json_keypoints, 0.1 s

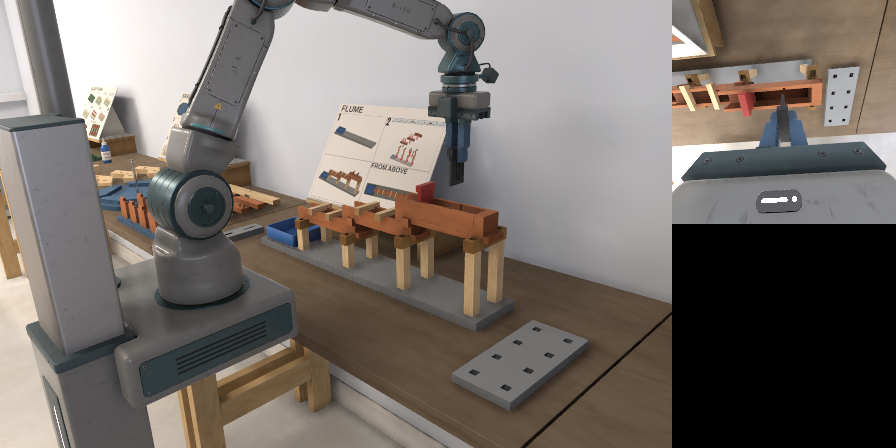R 536 -187 323, -1 1 -100, 0 -100 -1, 13. Base. Camera -329 -837 548, 61 73 -32, 75 -66 -5
{"arm": {"points": [537.3, -187.7, 442.7, 536.2, -170.2, 322.8, 536.2, -203.4, 322.5]}, "base": [0.0, 0.0, 0.000]}

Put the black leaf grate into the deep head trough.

{"arm": {"points": [536.2, -187.6, 415.6, 536.2, -174.5, 295.6, 536.2, -200.7, 295.6]}, "base": [-0.1, 0.0, 0.000]}
